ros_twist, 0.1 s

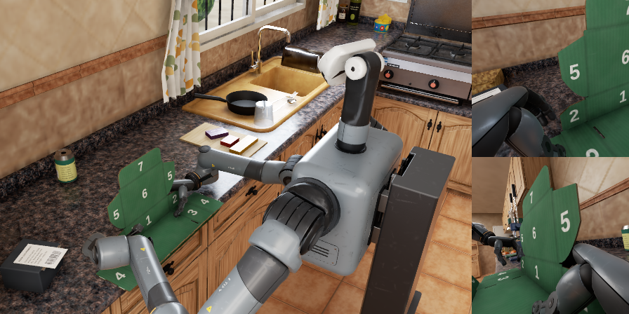R 619 -61 927, -27 82 -50, 73 52 45, 54, tips 22 16 124, 27 87 124, 6 85 125, -16 80 121. L 598 215 952, 12 -48 -87, -99 2 -14, 41, tips 17 -17 124, 26 -74 125, 6 -75 125, -15 -74 121. Base. Camera -200 928 1866, 43 -75 -50, -85 -52 4

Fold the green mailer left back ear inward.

right_twist: {linear: {x: 0.000, y: 0.000, z: 0.000}, angular: {x: 0.00, y: 0.00, z: 0.00}}
right_gripper: {position: 0.059}
right_thumb: {thumb_x: 0.000, thumb_y: 0.000, thumb_z: 0.000}
right_index: {index_x: 0.000, index_y: 0.000, index_z: 0.000}
right_middle: {middle_x: 0.000, middle_y: 0.000, middle_z: 0.000}
right_ring: {ring_x: 0.000, ring_y: 0.000, ring_z: 0.000}
left_twist: {linear: {x: 0.021, y: -0.161, z: -0.054}, angular: {x: -0.04, y: -0.02, z: -0.05}}
left_gripper: {position: 0.034}
left_thumb: {thumb_x: 0.001, thumb_y: -0.019, thumb_z: 0.000}
left_index: {index_x: 0.000, index_y: 0.000, index_z: 0.000}
left_middle: {middle_x: 0.000, middle_y: 0.000, middle_z: 0.000}
left_ring: {ring_x: 0.000, ring_y: 0.000, ring_z: 0.000}
cmd_vel: {linear: {x: 0.000, y: 0.000}, angular: {z: 0.01}}
